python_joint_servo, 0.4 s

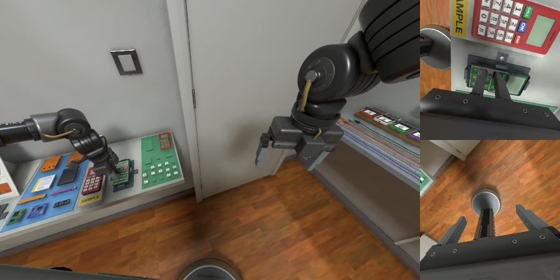R joints 136 27 -97 134 -70 39 -159, 354 -158 320, 0 0 -100, 0 -100 0, 110. L joints 100 63 -116 106 -72 0 66, 454 458 45, 1 0 -100, 91 41 0, 20. Torso joints 825. Camera 133 6 596, 72 5 -69, 7 -100 0
right.servo_j([2.374, 0.476, -1.691, 2.332, -1.221, 0.681, -2.775])
right.gripper.move(0.110)
left.servo_j([1.749, 1.096, -2.029, 1.848, -1.255, -0.005, 1.156])
left.gripper.move(0.020)
torso.move(0.825)

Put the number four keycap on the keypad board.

right.servo_j([2.374, 0.475, -1.691, 2.331, -1.221, 0.681, -2.775])
left.servo_j([1.758, 1.101, -2.026, 1.853, -1.266, 0.003, 1.156])
left.gripper.move(0.025)
